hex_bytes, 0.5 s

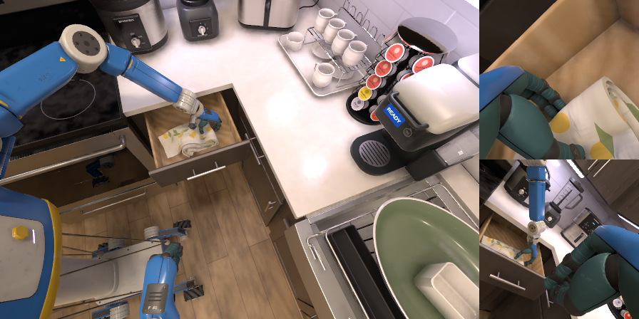R -141 508 17, 0 91 42, 0 -42 91, 0, tips 9 43 120, 22 46 124, 3 51 126. L -139 840 563, -19 98 -9, -88 -21 -43, 50, tips 15 -14 124, 22 -79 125, 4 -79 125. Base. Camera 1609, 0 90 44, 100 0 0

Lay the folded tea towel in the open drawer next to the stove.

800800800800800800FFF80080080080080080080080080080282A80B8008008009487FC7C67FF800846803800840800800800800
